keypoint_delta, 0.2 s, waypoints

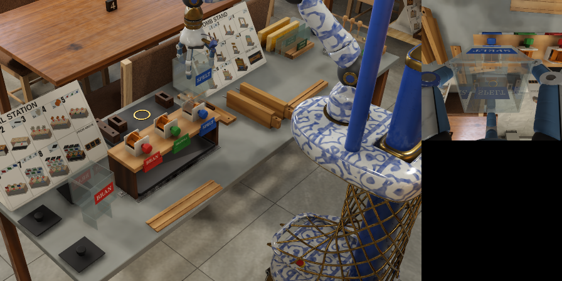R -47 977 1657, -1 100 0, -95 0 -30, 106, tips 0 -63 147, 56 31 148, -50 27 147. Base. Camera 1342, 1 62 79, 100 -1 0

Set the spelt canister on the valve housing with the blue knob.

R499514498487500500516502509t502527499i471471496m515487498 B500500500
